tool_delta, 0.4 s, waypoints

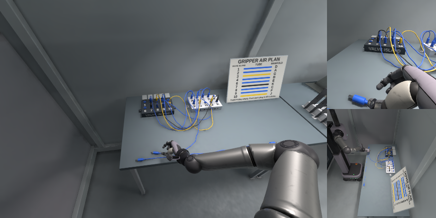R 0 633 322, -70 71 11, 15 0 99, 11, tips 12 23 104, 13 56 105, 5 37 63, -8 34 56. Base. Camera 682, 0 72 70, 100 0 0

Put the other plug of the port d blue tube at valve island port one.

R506499545506500494493t501507499i500494499m500500499r500500499 B500500500
